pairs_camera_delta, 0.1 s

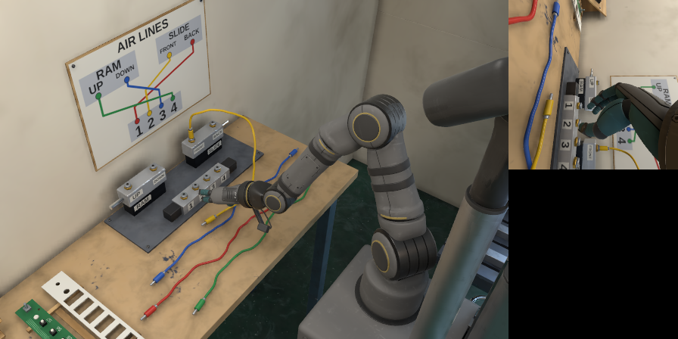R -101 73 1338, -32 6 95, -94 -12 -31, 28, tips 13 19 104, 18 60 106, 3 60 105. Base. Camera 1900, 0 -73 -68

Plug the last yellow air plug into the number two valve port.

position x=-2 y=+5 z=+6 rotation rx=-15.7 ry=+6.3 rz=+5.8 thumb thumb_x=+0 thumb_y=-1 thumb_z=+0 index index_x=+0 index_y=+0 index_z=-1 middle middle_x=+0 middle_y=-1 middle_z=+0 | base forward=+0 left=+0 turn_left=+0.0
